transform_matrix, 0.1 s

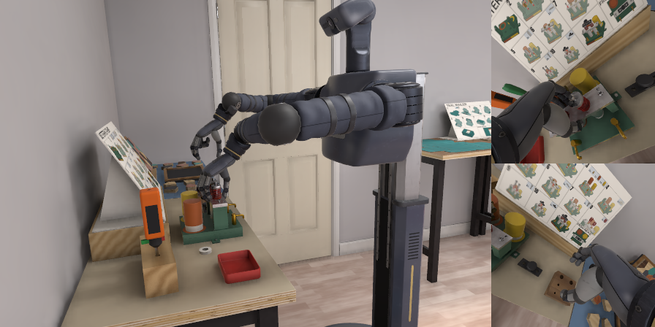R 491 -306 198, 0 0 -100, 100 2 0, 61, tips 15 9 125, 24 85 126, 6 85 125, -10 40 66, -22 39 60. L 507 -56 112, 0 0 -100, -100 -1 0, 38, tips 15 -21 125, 21 -74 125, 4 -74 125, -13 -74 122, -28 -70 109. Base. Camera 644 990 426, -22 -95 -20, -97 23 -5
right matrix: -0.016 1.000 0.000 0.491 1.000 0.016 0.000 -0.306 0.000 0.000 -1.000 0.198; gripper: 0.061; thumb: 0.015 0.009 0.125; index: 0.024 0.085 0.126; middle: 0.006 0.085 0.125; ring: -0.010 0.040 0.066; little: -0.022 0.039 0.060
left matrix: 0.009 -1.000 0.000 0.507 -1.000 -0.009 0.003 -0.056 -0.003 0.000 -1.000 0.112; gripper: 0.038; thumb: 0.015 -0.021 0.125; index: 0.021 -0.074 0.125; middle: 0.004 -0.074 0.125; ring: -0.013 -0.074 0.122; little: -0.028 -0.070 0.109
base: 0.000 0.000 0.000

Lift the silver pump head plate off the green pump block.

right matrix: -0.016 1.000 0.001 0.491 1.000 0.016 0.000 -0.306 0.000 0.001 -1.000 0.198; gripper: 0.062; thumb: 0.015 0.008 0.125; middle: 0.006 0.086 0.125; ring: -0.010 0.040 0.065; little: -0.021 0.039 0.060
left matrix: 0.011 -1.000 0.000 0.507 -1.000 -0.011 0.003 -0.056 -0.003 0.000 -1.000 0.122; gripper: 0.023; thumb: 0.017 -0.052 0.115; index: 0.020 -0.057 0.122; middle: 0.005 -0.064 0.123; ring: -0.013 -0.069 0.121
